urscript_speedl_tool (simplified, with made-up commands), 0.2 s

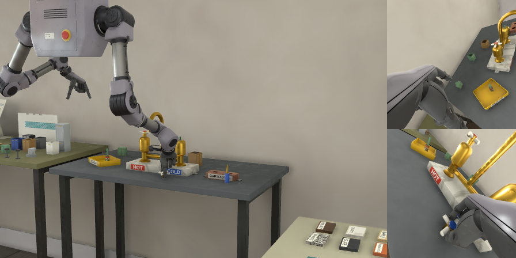R -137 545 2288, 0 100 5, -9 -5 99, 5, tips 14 32 124, 22 59 125, 5 45 63, -12 43 56, -28 40 51. L -613 203 2626, 0 100 0, -85 0 -53, 71, tips 15 12 123, 26 -105 125, 5 -44 74, -11 -40 66, -27 -38 59. Base. Camera 561, 0 14 99, 100 0 0

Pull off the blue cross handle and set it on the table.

right: speedl(in_tool([0.000, 0.000, 0.000, 0.00, 0.00, 0.00]), a=5)
right: rq_move(255)
right: set_thumb([-0.030, -0.106, 0.035])
right: set_index([0.005, 0.105, 0.045])
right: set_middle([0.000, 0.000, 0.000])
right: set_ring([0.000, 0.000, 0.000])
right: set_little([0.000, 0.000, 0.000])
left: speedl(in_tool([0.000, 0.000, 0.000, 0.00, 0.00, 0.00]), a=5)
left: rq_move(65)
left: set_thumb([0.000, 0.000, 0.000])
left: set_index([0.000, 0.000, 0.000])
left: set_middle([0.000, 0.000, 0.000])
left: set_ring([0.000, 0.000, 0.000])
left: set_little([0.000, 0.000, 0.000])
set_base([0.000, 0.000, 0.00])
